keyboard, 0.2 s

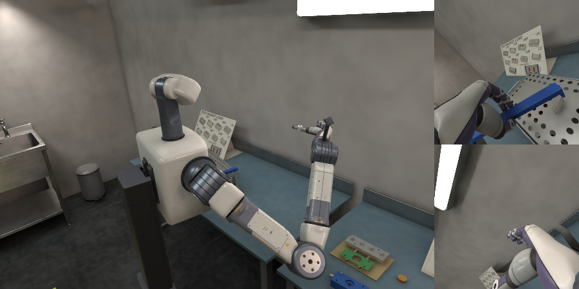R 303 440 1091, -44 -6 90, 89 13 45, 96, tips 15 -12 123, 21 106 124, 4 106 125, -13 107 122, -28 104 102. L -243 783 1671, 7 95 29, 2 29 -96, 19, tips 15 -29 125, 24 -62 126, 6 -63 125, -10 -43 56, -22 -41 51. Base. Camera 1013, -4 41 91, 100 9 0

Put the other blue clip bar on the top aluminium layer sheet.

L> d7 f2 w48 q7 j1 x15
